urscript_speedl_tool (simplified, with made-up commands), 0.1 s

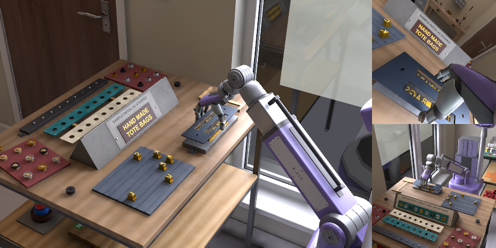R 91 972 1479, 5 100 -2, -85 5 52, 81, tips 14 -3 123, 21 93 122, 4 93 123, -12 94 120, -28 87 105. Base. Camera 1021, 1 55 83, 100 -1 0

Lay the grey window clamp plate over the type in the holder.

speedl(in_tool([-0.004, 0.002, 0.013, 0.00, 0.00, 0.00]), a=5)
rq_move(74)
set_thumb([0.000, 0.000, 0.000])
set_index([0.000, 0.000, 0.000])
set_middle([0.000, 0.000, 0.000])
set_ring([0.000, 0.000, 0.000])
set_little([0.000, 0.000, 0.000])
set_base([0.000, 0.000, 0.00])
